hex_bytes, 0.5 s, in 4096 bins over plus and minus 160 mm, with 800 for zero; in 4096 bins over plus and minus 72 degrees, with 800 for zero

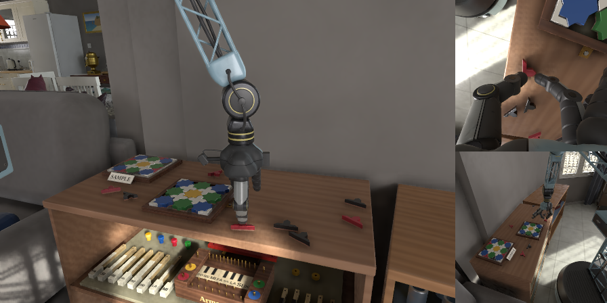R 25 376 682, 0 100 0, 13 0 99, 12, tips 0 -19 176, 30 124 157, 0 16 178, -30 121 160. Base. Camera 422, -1 31 95, 100 4 0

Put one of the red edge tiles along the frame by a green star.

8007FE8788038027F4FFF8008448078008008008007BE809800800800800800800
